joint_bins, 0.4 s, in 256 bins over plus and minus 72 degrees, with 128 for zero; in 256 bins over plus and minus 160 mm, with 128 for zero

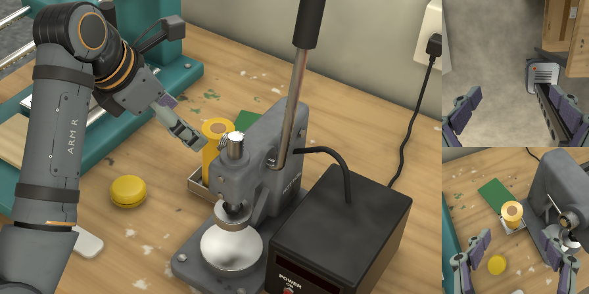R joints 21 39 120 24 -107 37, 536 -379 165, 52 -27 -81, -45 -89 1, 82. L joints -1 136 118 132 -70 21, 402 337 241, 0 0 -100, 0 -100 0, 106. Torso joints 709. Camera -9 -812 760, 61 41 -68, 57 -82 1

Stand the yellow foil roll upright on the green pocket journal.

127 120 125 116 132 126 197 128 128 128 128 128 128 255 128
